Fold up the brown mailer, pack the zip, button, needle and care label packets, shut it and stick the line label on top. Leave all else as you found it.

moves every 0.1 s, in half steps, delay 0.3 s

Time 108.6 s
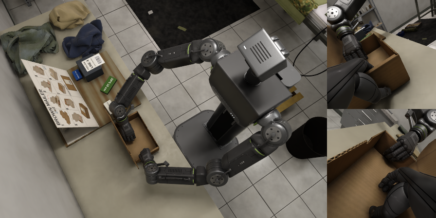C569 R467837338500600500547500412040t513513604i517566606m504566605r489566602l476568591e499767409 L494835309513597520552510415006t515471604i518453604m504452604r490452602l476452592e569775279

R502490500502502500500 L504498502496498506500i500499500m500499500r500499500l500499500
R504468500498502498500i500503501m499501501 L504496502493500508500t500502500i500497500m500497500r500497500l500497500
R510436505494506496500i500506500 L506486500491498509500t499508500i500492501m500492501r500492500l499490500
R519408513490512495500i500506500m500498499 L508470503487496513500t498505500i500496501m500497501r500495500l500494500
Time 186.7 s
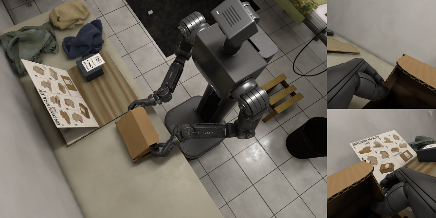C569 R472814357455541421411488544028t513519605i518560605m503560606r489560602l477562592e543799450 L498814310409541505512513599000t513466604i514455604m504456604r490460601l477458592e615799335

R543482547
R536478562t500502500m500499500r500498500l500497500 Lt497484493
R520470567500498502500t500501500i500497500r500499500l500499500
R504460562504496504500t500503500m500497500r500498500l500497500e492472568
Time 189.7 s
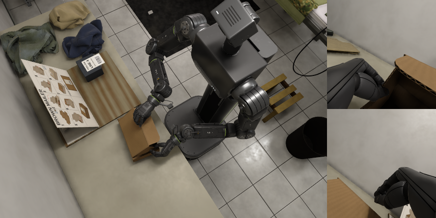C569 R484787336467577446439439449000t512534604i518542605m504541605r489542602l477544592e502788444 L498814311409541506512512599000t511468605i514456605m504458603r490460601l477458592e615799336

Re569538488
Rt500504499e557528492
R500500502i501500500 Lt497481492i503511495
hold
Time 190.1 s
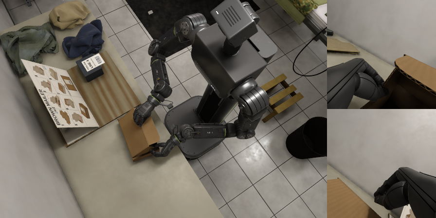C569 R484787336468577446439439449000t512534604i518541605m504541605r489542602l477544592e510792443 L498814311409541506512512599000t511469605i514456605m504458603r490460601l477458592e615799335

hold
Lt496480491i499508496m500504497
Li498507497
hold
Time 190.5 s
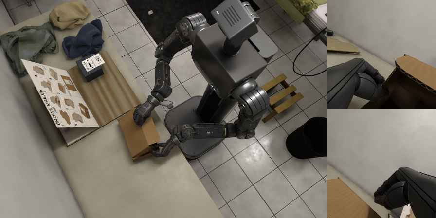C569 R484787336467577446439439449000t512534604i519541605m504541605r489542602l477544592e514794443 L498814311409541506512512599000t513469605i519456605m504459603r490460601l477458592e615799336

hold
R502498500 Li500510496
hold
hold
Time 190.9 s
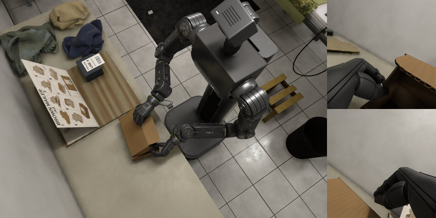C569 R483787336467577446439439449000t512535604i519541605m504541605r489542602l477544592e514794443 L498814311409541506512512599000t513468605i518455605m503458603r490460601l477458592e615799336

R505508508500506500500 Lt496481492i499509497
R511516515500510502500 Lt496486495i499506498m500503499
R515522519500514500500 Lt499495498i499502499m500501499
R515520519500514500500 Lt500501500i500500499m500499500
R509514513 Li500499500m500498500r500499500l500499500
Lt499502500i501498500m500497501r500497500l500497500
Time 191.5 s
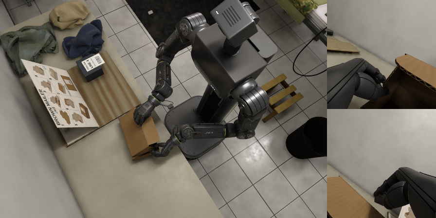C569 R484789338465577447438439452000t512535604i519542605m504541605r489542602l477544592e518796444 L498814311409541506512512599000t513468605i519455605m503458603r490460601l477458592e615799335

Li500498500m500497500r500496500
Lt499505500i500495500m500495501r500493500l500493500
Rt500502499 Lt499504499i499495500m500494501r500492500l499490500
Lt500503499m500494502r499492501l500493500
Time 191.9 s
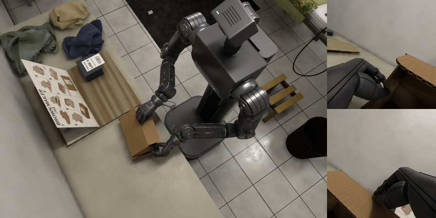C569 R486791339462577449435439455000t512536604i519542606m504542605r489542602l477544592e522797444 L498814311409541506512512598004t513471605i519453605m503456603r490458601l477457592e615799335

Ll500494500
Lt500501500i499498500m500496501r499495501l500495500
Lt500503500i500497500m500495501r500495500l500494500
Li500497500l500496500
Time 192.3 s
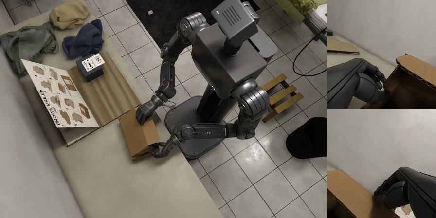C569 R486791339462577449435439455000t512536603i519542606m504542605r489542602l477544592e522797444 L498814311409541506512512598013t513474604i518448605m503450604r490449602l477448592e615799335

Li500498500
L500498502t500502500i500497500m500497500r500498500l500498500
Lt500503500i500496500m500496500r500497500l500496500
Lm500497500r500497500l500497500
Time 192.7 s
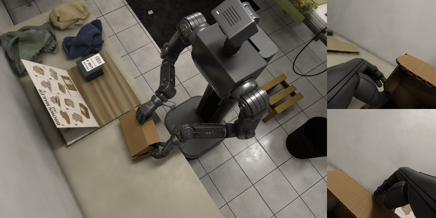C569 R486791339462577449435439455000t512536603i519542606m504542605r489542602l477544592e522797444 L498814311409541506512512598020t513477604i518444605m503444605r490444602l477442592e615799335

Ri500499499
L502498502t500503500i500498500m500498500r500497500l500498500
L508496503
L516494505
Rt499502499i499500500 L535492512
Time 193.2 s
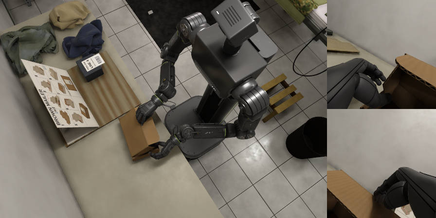C569 R486791339462577449435439455000t512536603i519542605m504542605r489542602l477544592e522797444 L498814311409541506512512598027t512480604i518441605m503441605r490441602l477439592e615799335

R502502502 L553486514
R510510507t499501499 L571478495
R519522509 L576472469t500499500r500501500l500501500e574470467
R525532512t500505498i500497499m500498499 L559464454498506498500t501495500i500502500m500502500
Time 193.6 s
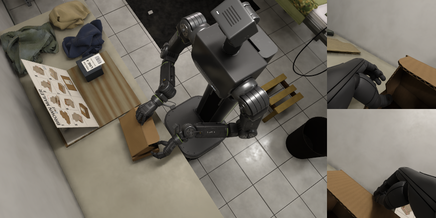C569 R486791340462577449435439455000t512536603i518543606m504542605r489542602l477544592e522797444 L504812312409541506512512598030t512482604i518440605m503440605r489439602l477438592e620798337

R527536512m500495499r500496500l500496500 L529454452496512494500t500498500r500502500l500502500
R525540512 L491444451491530481500t500497500r500503500l500502500
R523540510500500500500t501506499i499497499 L459440451486548471500t501492498i499505499m500503499r500504500l500503500
R516530507 L437444450483562461500t500501500i499500500m500501500
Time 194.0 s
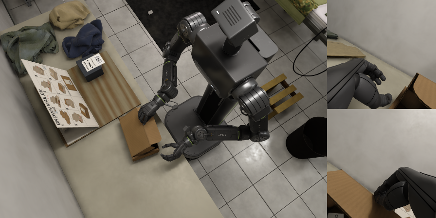C569 R489795341462577449435438455000t512536603i519542605m504542605r489542602l477543592e526797447 L514806306410542509516513598025t513479604i518441605m503441605r490440602l477439592e631792327

Rt501508498i499496499r501499499 L425452451481566455500t500495499i500503499m500502499l500502500
Rt501510497i499495498m500497498r501499499 L415472456479564453500t499502501i500500501m500501500
Rt502511496i499494497m500497498 L402492467477562454500t500497500i500502500
Rt502512496i499493497m500496498 L392508489479558459500t501491498i500505499m500503500
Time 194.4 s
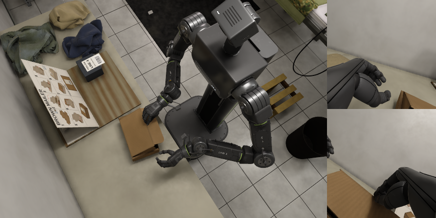C569 R493801342462577449435438455000t512536604i518542606m503539605r490539602l477540592e530798449 L502797297432565534555514582020t513476603i517444605m503443605r490444602l477442592e621776290

Rt501508497i499495498m500497499r500501500 L391516515480552463500t500499500i500501500m500500501
Rt501502499i499498499m500499500 L410518554482542469500t500504501m500500501
Ri499498499 L432518588485530477500i500497501
Rr500501500 L448516615491520485500e408520530
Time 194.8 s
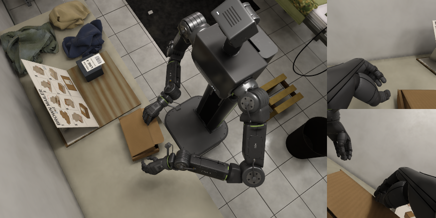C569 R493801342462577449435438455000t512538604i518543606m503539605r490538601l477540592e530798449 L487799295461581543579507561012t513470603i517447604m503445605r490444602l477442592e597763276

L458516622495512492500e421526537
Rt500503499 L478518591496508496500
Ri500497499r500501500 L499522550
Rm501498499 L513524521
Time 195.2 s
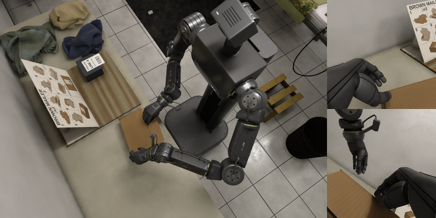C569 R493801342462577449435438455000t512536604i518543605m503540605r490540601l477540592e530798449 L477803312477588542588501548020t513477604i517444605m503444606r490444602l477442592e580765281

R504500502 L517524509
R521494509r500501501 L514516505
R543488517m500498499 L508508505
R561488524500502500500t500501499i500499500m500500499r499502500l500502500e535500516
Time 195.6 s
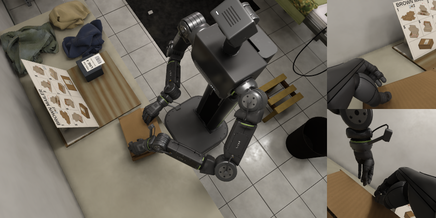C569 R493801343462577449435438455000t512536604i518543605m503540606r490541601l477540592e530798450 L478807319478588541589500546020t513477604i517444605m503444606r490444602l477442592e578768283

R567496524504504498500t500498500i500502500m500503499r499504500l499505500e545500513
R569516517512514493500t500491500i501509500m500510500r500510500l498513501e563506492
R570536507521522489500t500496501i500504500m500505500r500504500l501505500 Lt499501500
R566550498527528486500t500492501i500508500m500509500r500507500l500508500
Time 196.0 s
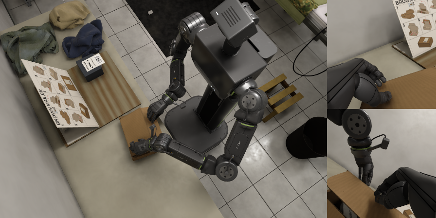C569 R501799346462578450434439455000t512536603i518544606m503541605r489542602l477541592e536798452 L478808319478588542589500546020t513476604i517444605m503444606r490444602l477442592e579769283

R561552494529530486500t500492501i499508500m500509500r500508500l501507499
R540536495521522489500i499507500m500508500l501506500
R520518497t501496500i499504500l500506500 Lt499502501
hold
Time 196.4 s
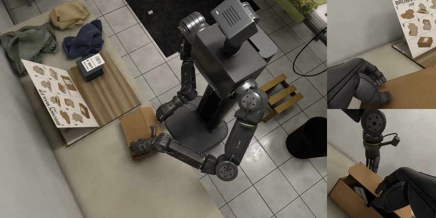C569 R513807347462587468423451459011t512527605i518552606m503551605r489551602l477551592e551799445 L478808319478588542589500546019t513476604i517444605m503444606r490444602l477442592e579768283

L500500502
hold
Lt499503500
hold
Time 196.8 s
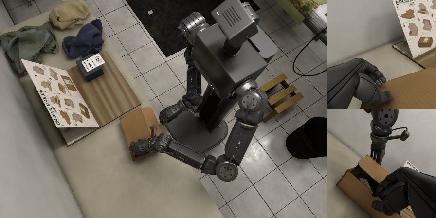C569 R516810346462589474420454460019t513524605i517556606m503556605r490556602l477557592e555799442 L478808319478588542589500546020t513476605i517444605m503444606r490444602l477442592e579768283

R498500500500502500500
R494506496500504500500 Lt498503500
R488512493500506500500
R485518491
R479524491498504504500
R475530490496502506500
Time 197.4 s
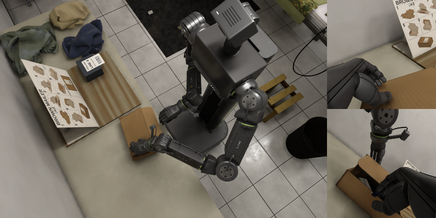C569 R515811346462589475420455461019t513524605i517556606m503556605r490556602l477557592e555799440 L478808319478588542589500546020t513477604i517444605m503444606r490444602l477442592e579768283

R472532492495500510500
R470532492493500512500
R471526490493500512500m500502501
R467518490493500512500m500503501
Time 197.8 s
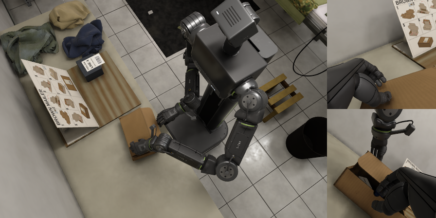C569 R511815344459588474420452464019t513524605i517556606m503554605r490556602l477557592e552800439 L478808319478588542589500546020t513476604i517444605m503444606r490444602l477442592e579768283

R467512490495500510500 Lt497504501
R469508490495500510500
R474504492497500508500m500504501 L504504504
Re482502497 L509512509500504500500
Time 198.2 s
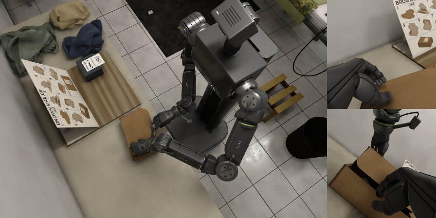C569 R505820342453583471424445466019t513524605i517556606m503554605r490556602l477557592e549800439 L478808319478588542589500546020t513476604i517444605m503444606r490444602l477442592e579768283

Rm500505501 L513518513500506500500
L515524513500506500500
R502498502m500506502 L513526513t498507501
L511528511t498509502
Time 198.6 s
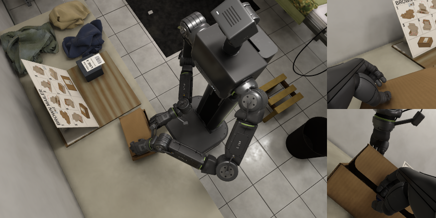C569 R501820340449581470426441466018t513524605i517556606m504553605r490556602l477557592e546801438 L479809320478588542589500545018t513475604i517444605m503444606r490444602l477442592e580769283

R502498502m499507502 L511528509t498510502
R504498502m499508502 L513526509t498512502
R510496505498500502500 L519524509t498513502
R522494507m500510502 L523522512t497513502
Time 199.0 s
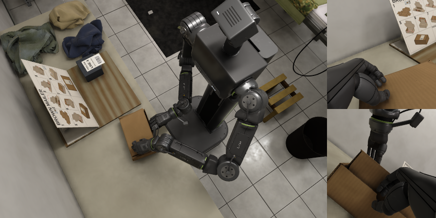C569 R501820340449581470426441466018t513524605i517556606m504553605r490556602l477557592e546801438 L481813321479588542590500543015t513472603i517444605m503444606r490444602l477442592e581770284

R531492512498500504500 L525522512t498509501r499504500
R541490517498500504500m500501500 L521516511t500499500r499505500
R536486528497500508500t500498500i500501500m500496499r500501500l500501500 L521514509t502493499r499505500
R517478545497500514500 L517512509r500504500
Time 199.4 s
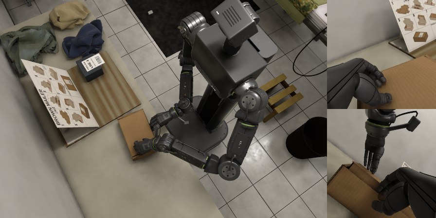C569 R503820341449580469427440467022t513524605i517556606m503560606r490556602l477557592e548800439 L484816322479588542590501543027t511484606i517444605m503444606r490440602l477442592e584772284

R502470564497502520500t500498500i500502500m500498499r500502500l500502500 L510508501496510496500t501494499i500501500m500501500l500501500
R491464576494504524500 L501500488490528493500
R489462579494504524500t500498500i500502500m500501500r500502500l500502500 L492488473482546493500t500496499m500502499l500502500
R487464577494504524500l500502500 L485476459476560492500t501492498i500504499m500503499
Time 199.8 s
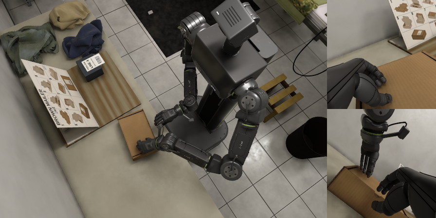C569 R508817347444576468431435468022t513522605i517556606m503558606r489557602l477558592e550799447 L487817323479588542590501543022t512479605i517444605m503444606r490443602l477442592e586772284

R492472560497504518500 L481464453472568492500t501487496i500506498m500504498r500501500l500502500
R496484536 L481462453470572492500t502482494i500509497m500505498
R499492514 L481464457472570492500t500505502i500498501m500499501r500502500l500502500
R500498504500500502500 L484468463476564492500t500503502i500499501m500500501
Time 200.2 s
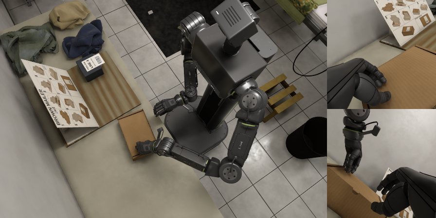C569 R506810360433567467440425471026t512520605i517558606m503558606r489559602l477560592e547796459 L486815318495594535599500515014t513473604i517447605m503446605r490446602l477444592e579761278

L488474471482548495500t499510504i500496502
L495484486490528497500t500499500i500501500
Lt499503501i500500501
hold
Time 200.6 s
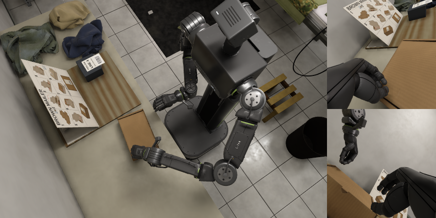C569 R505809363431564467442424472026t512520605i517559606m503558606r489559602l477561592e547795461 L483810309511598518596494474008t513469604i517449605m503448605r490448602l477446592e571752277

hold
Lt500502500
R502498500498500500500
R504494494496500500500e528500494
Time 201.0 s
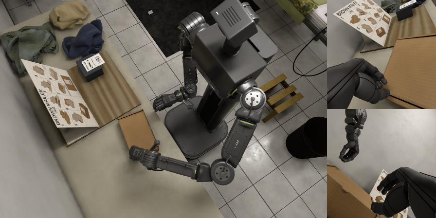C569 R505809363431564467442423472026t512520605i517559606m503558606r489559602l477561592e547795461 L482808308513598515594493467011t512472605i517449606m503449605r490448602l477446592e570752277

R505488492494500502500e575494489
R502492496e617486484
R501502508502500500500e625476484
R501510514506500500500e597476486
Re553484491
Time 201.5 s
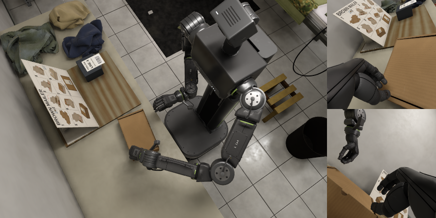C569 R506807362431563466442423474026t512520605i517559606m503558606r489559602l477561592e558794459 L482809308513598515594493467012t512473604i517449606m503449605r490448602l477446592e570752277

hold
hold
R500500502
hold
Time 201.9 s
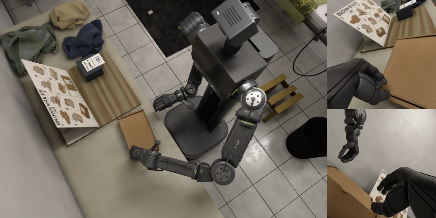C569 R506809363431564467442423472026t512520605i517559606m503559606r489559602l477561592e571791457 L482809308512598515594493467012t512473604i517449606m503449605r490448602l477446592e570752277

R498500506
R482500533500502502500e476498528
R464500564502504506500e464490554
R448500593503506508500
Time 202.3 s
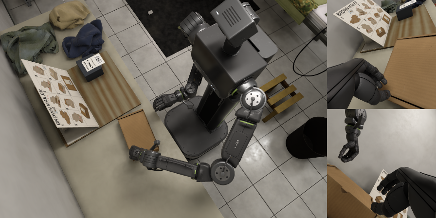C569 R505809364431564467442423472026t512520605i517559606m503559606r489559602l477561592e570791457 L482809308512598515594493467012t512473604i517449606m503449605r490448602l477446592e570752277

R437500610503506510500
R430500622503508512500
R425500627503508512500
R423500629505508512500
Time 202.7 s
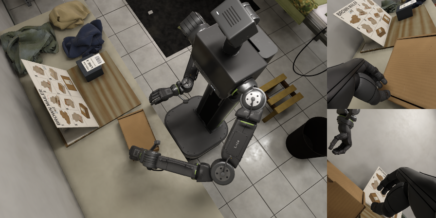C569 R497809378427562470445421472026t512520605i517559606m503559606r489559602l477561592e564788469 L482809308512598515594493467012t512473604i517449606m503449605r490448602l477446592e570752277

R421500629505508512500
R421500627503508512500e441436572
R422502625503508510500e436434564
R415502629503508510500e436432556
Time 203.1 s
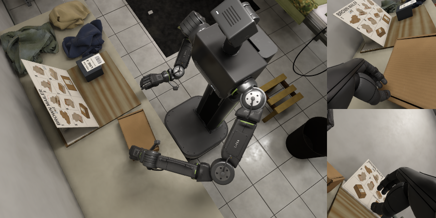C569 R483809401422557474449418472026t512520605i517559606m503559606r489559602l477561592e554778486 L482809308512598515594493467012t512473604i517449606m503449605r490448602l477446592e570752277

R407506632503508510500e439436546
R397508634503508510500e442442534
R393508631503508510500
R396508619503508508500
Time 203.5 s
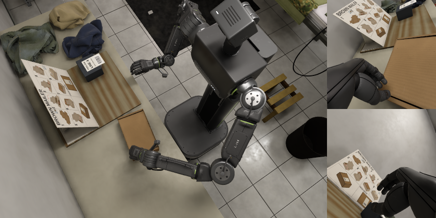C569 R468810423418552478454416473026t512520605i517559606m503559606r489559602l477561592e542765497 L482809308513598514594493467012t512473604i517449606m503449605r490448602l477446592e570752277

R405510606504508506500
R419512579504508506500
R434512554
R448516525
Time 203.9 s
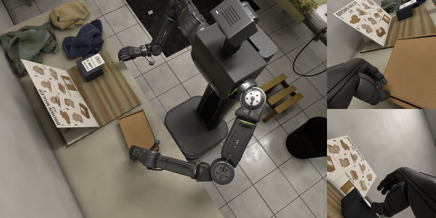C569 R449811445415548481457414473026t512520605i517559606m503559606r489559602l477561592e532758500 L482809308513598514594493467012t512473604i517449606m503449605r490448602l477446592e570752277

R458520503
R465524490
R471522486
R483514491
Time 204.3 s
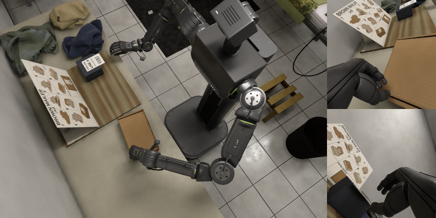C569 R438814451413547483458413473026t512520605i517559606m503559606r489559602l477561592e527761497 L482809308513598514594493467012t512473604i517449606m503449605r490448602l477446592e570752277

hold
R500500498
hold
hold
